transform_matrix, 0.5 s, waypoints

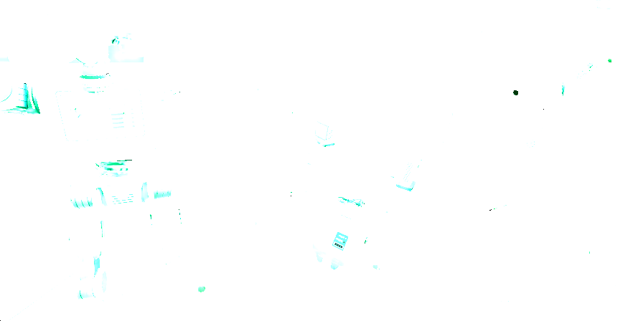R 340 29 1102, 0 0 -100, 0 -100 0, 94. L 345 598 1023, 2 55 -83, 95 26 19, 5. Camera 1081 143 1381, -86 27 -43, 28 96 3
right matrix: 1.000 -0.001 0.000 0.340 -0.001 -1.000 0.001 0.029 0.000 -0.001 -1.000 1.102; gripper: 0.094
left matrix: -0.322 0.947 0.015 0.345 0.790 0.260 0.555 0.598 0.521 0.191 -0.832 1.023; gripper: 0.005

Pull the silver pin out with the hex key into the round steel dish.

right matrix: 1.000 -0.001 0.000 0.340 -0.001 -1.000 0.000 0.028 0.000 0.000 -1.000 1.102
left matrix: -0.318 0.948 0.018 0.344 0.790 0.255 0.557 0.601 0.524 0.191 -0.830 1.012; gripper: 0.000
